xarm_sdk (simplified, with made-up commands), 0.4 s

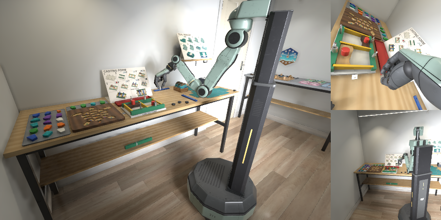R 626 16 139, 4 1 -100, 89 45 4, 7, tips 19 42 148, 31 68 150, 8 68 149, -14 52 67. Base. Camera -40 1166 488, 43 -81 -39, -88 -47 1
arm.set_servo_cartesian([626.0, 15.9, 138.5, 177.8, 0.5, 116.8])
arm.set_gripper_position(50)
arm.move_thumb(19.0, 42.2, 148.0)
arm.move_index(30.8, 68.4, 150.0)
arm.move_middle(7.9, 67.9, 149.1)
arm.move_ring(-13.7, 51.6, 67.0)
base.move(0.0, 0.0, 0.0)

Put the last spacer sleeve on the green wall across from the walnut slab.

arm.set_servo_cartesian([619.9, 115.9, 138.6, 177.2, 0.0, 132.9])
arm.set_gripper_position(0)
arm.move_thumb(20.2, 51.6, 145.3)
arm.move_index(29.3, 61.6, 147.7)
arm.move_middle(7.8, 64.9, 147.7)
arm.move_ring(-13.7, 51.2, 67.6)
